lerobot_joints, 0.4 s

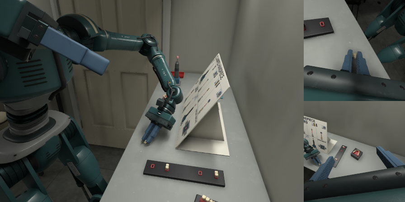R joints 76 55 -29 134 -100 90 25, 412 -164 420, 71 43 -56, 62 -75 21, 110. L joints 71 60 -106 100 -45 54 -102, 345 166 21, -29 -73 -62, -93 37 0, 12. Torso joints 442. Base. Camera 603 -406 504, -34 82 -45, 93 38 -1
{"right_j1.pos": 75.7, "right_j2.pos": 54.9, "right_j3.pos": -29.2, "right_j4.pos": 134.0, "right_j5.pos": -100.2, "right_j6.pos": 89.6, "right_j7.pos": 24.7, "right_grip.pos": 100, "left_j1.pos": 71.1, "left_j2.pos": 59.8, "left_j3.pos": -106.2, "left_j4.pos": 99.6, "left_j5.pos": -45.0, "left_j6.pos": 54.2, "left_j7.pos": -101.9, "left_grip.pos": 11, "t1.pos": 441.7, "forward.pos": 0.0, "left.pos": 0.0, "turn_left.pos": 0.0}

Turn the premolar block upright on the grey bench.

{"right_j1.pos": 75.7, "right_j2.pos": 54.8, "right_j3.pos": -29.2, "right_j4.pos": 134.0, "right_j5.pos": -100.2, "right_j6.pos": 89.6, "right_j7.pos": 24.7, "right_grip.pos": 100, "left_j1.pos": 82.3, "left_j2.pos": 58.5, "left_j3.pos": -113.3, "left_j4.pos": 109.4, "left_j5.pos": -65.7, "left_j6.pos": 50.5, "left_j7.pos": -77.9, "left_grip.pos": 0, "t1.pos": 441.8, "forward.pos": 0.1, "left.pos": 0.0, "turn_left.pos": 0.0}
